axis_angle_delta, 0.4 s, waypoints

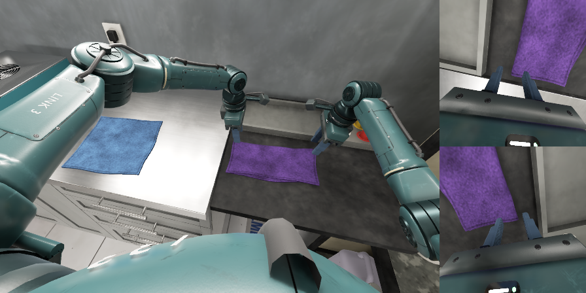R 605 -169 947, 8 15 -99, 100 4 8, 42. L 593 85 945, 7 -13 -99, -100 -3 -7, 42. Base. Head 15 48. Camera 105 20 1423, 65 17 -74, 26 -97 0

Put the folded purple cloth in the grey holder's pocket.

right position: 0.6 0.2 -1.5; rotation: -0.25 0.95 0.17 6.6; gripper: 3.6
left position: -0.2 -0.1 -1.4; rotation: 0.22 0.96 0.20 6.1; gripper: 3.8
